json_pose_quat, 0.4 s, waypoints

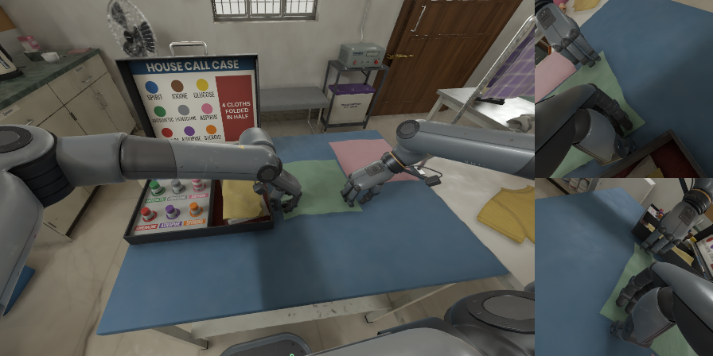R 438 -360 17, 0 0 -100, 9 100 0, 20, tips 16 28 124, 25 65 124, 6 64 124, -13 40 67. L 460 -125 21, 0 20 -98, 6 98 20, 12, tips 17 -33 124, 25 -63 126, 6 -61 124, -13 -40 67. Base. Head -11 46. Camera 128 -16 500, 68 -14 -72, -20 -98 0
{"right": {"position": [0.438, -0.360, 0.017], "rotation": [0.001, -0.047, -0.999, -0.002], "gripper": 0.020, "thumb": [0.016, 0.028, 0.124], "index": [0.025, 0.065, 0.124], "middle": [0.006, 0.064, 0.124], "ring": [-0.013, 0.040, 0.067]}, "left": {"position": [0.460, -0.125, 0.021], "rotation": [0.004, -0.030, -0.994, -0.102], "gripper": 0.012, "thumb": [0.017, -0.033, 0.124], "index": [0.025, -0.063, 0.126], "middle": [0.006, -0.061, 0.124], "ring": [-0.013, -0.040, 0.067]}, "base": [0.000, 0.000, 0.000], "head": [-0.200, 0.799]}

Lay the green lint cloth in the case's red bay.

{"right": {"position": [0.438, -0.360, 0.020], "rotation": [0.002, -0.047, -0.999, -0.002], "thumb": [0.016, 0.029, 0.124], "index": [0.025, 0.067, 0.125]}, "left": {"position": [0.460, -0.123, 0.022], "rotation": [0.005, -0.030, -0.994, -0.104], "gripper": 0.011, "thumb": [0.017, -0.032, 0.124], "index": [0.025, -0.059, 0.124], "ring": [-0.013, -0.040, 0.066]}}
